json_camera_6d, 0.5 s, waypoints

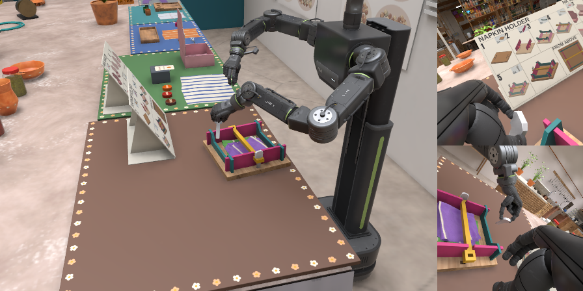R 66 -281 1647, -4 93 38, -38 33 -86, 30, tips 12 18 105, 20 61 106, 6 61 106, -8 34 56, -17 33 50. L 0 -102 1480, -15 60 79, 99 3 17, 15, tips 12 -20 104, 13 -57 105, 6 -38 53, -9 -36 47, -18 -35 43. Base. Camera 851, -2 -85 -52
{"right": {"position": [0.066, -0.281, 1.647], "rotation": [0.923, 0.180, -0.339, -0.382, 0.334, -0.862], "gripper": 0.030, "thumb": [0.012, 0.018, 0.105], "index": [0.020, 0.061, 0.106], "middle": [0.006, 0.061, 0.106], "ring": [-0.008, 0.034, 0.056], "little": [-0.017, 0.033, 0.050]}, "left": {"position": [0.000, -0.102, 1.480], "rotation": [-0.075, -0.800, 0.596, 0.985, 0.033, 0.168], "gripper": 0.015, "thumb": [0.012, -0.020, 0.104], "index": [0.013, -0.057, 0.105], "middle": [0.006, -0.038, 0.053], "ring": [-0.009, -0.036, 0.047], "little": [-0.018, -0.035, 0.043]}, "base": [0.000, 0.000, 0.000]}

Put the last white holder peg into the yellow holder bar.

{"right": {"position": [0.066, -0.281, 1.647], "rotation": [0.923, 0.181, -0.339, -0.382, 0.335, -0.861], "gripper": 0.030, "thumb": [0.013, 0.018, 0.105], "index": [0.020, 0.060, 0.106], "middle": [0.005, 0.060, 0.106], "ring": [-0.008, 0.033, 0.056], "little": [-0.017, 0.033, 0.050]}, "left": {"position": [0.062, -0.151, 1.578], "rotation": [-0.226, -0.974, 0.022, 0.930, -0.209, 0.302], "gripper": 0.000, "thumb": [0.014, -0.035, 0.100], "index": [0.015, -0.044, 0.101], "middle": [0.006, -0.037, 0.053], "ring": [-0.009, -0.035, 0.047], "little": [-0.018, -0.034, 0.044]}, "base": [0.000, 0.000, 0.000]}
